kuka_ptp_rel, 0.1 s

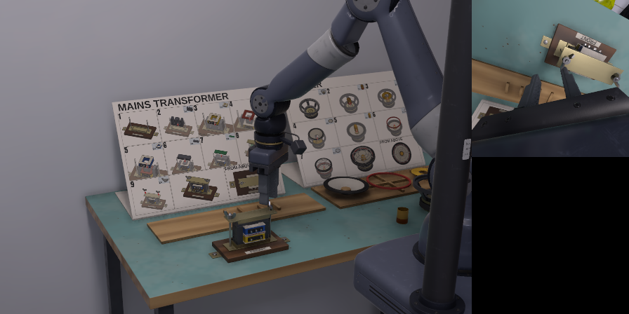R joints -28 38 93 1 50 -10, 445 206 103, 0 1 -100, -61 79 1, 37. Torso joints 505. Base. Camera -784 857 689, 86 -40 -33, -42 -91 0

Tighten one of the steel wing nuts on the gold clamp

PTP_REL {A1 0.42, A2 -0.92, A3 1.62, A4 0.04, A5 -0.89, A6 -3.11}
GRIP(36.8)
